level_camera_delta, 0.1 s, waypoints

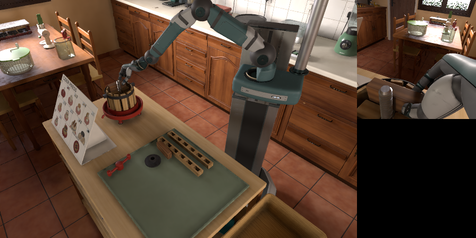R -334 697 1206, -49 81 -32, -64 -9 76, 9, tips 16 31 124, 15 64 125, 7 45 62. Base. Camera 1715, -1 63 78, 100 2 0

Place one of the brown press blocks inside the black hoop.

R500510500500500500491t501514496i502486496m500500500 B500500500
